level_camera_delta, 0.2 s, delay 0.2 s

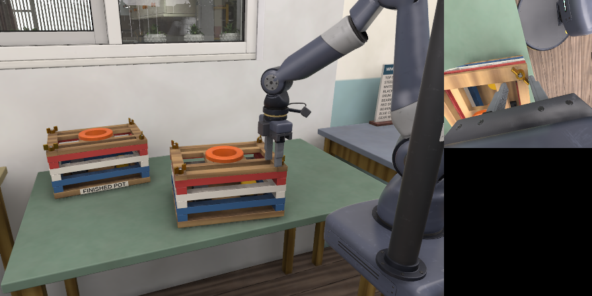R 146 365 907, 1 100 0, 34 0 -94, 46. Base. Camera 549, 0 34 94, 100 0 0

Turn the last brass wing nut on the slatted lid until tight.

R489500535499473500499 B500500500
